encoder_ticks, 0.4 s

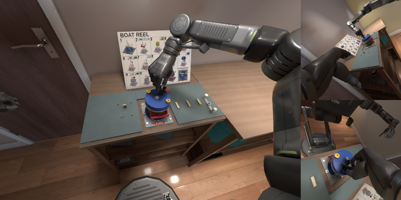R joints 122 38 -110 82 146 -85 -88, 478 -148 146, 0 0 -100, -59 81 1, 8, tips 15 29 125, 16 60 125, 7 45 64, -10 43 57, -22 41 51. L joints 89 100 -72 108 153 -62 -68, 389 345 186, 21 -45 -87, -37 78 -50, 96, tips 15 12 123, 21 -106 124, 4 -106 125, -13 -107 122, -28 -104 102. Torso joints 182. Base. Head -13 40. Camera 156 -18 461, 63 -17 -76, -22 -97 4
3433,2476,798,2980,3704,1084,1045,8,15,29,125,16,60,125,7,45,64,-10,43,57,-22,41,51,3065,3182,1226,3282,3794,1343,1273,96,15,12,123,21,-106,124,4,-106,125,-13,-107,122,-28,-104,102,182,0,0,2048,1900,2503

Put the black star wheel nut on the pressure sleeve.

3488,2566,751,3106,3664,1288,1311,0,18,41,121,18,49,121,7,45,63,-10,43,56,-22,41,51,3064,3182,1224,3282,3795,1344,1271,96,15,12,123,21,-106,124,4,-106,125,-13,-107,122,-28,-104,102,183,0,0,2048,1898,2502
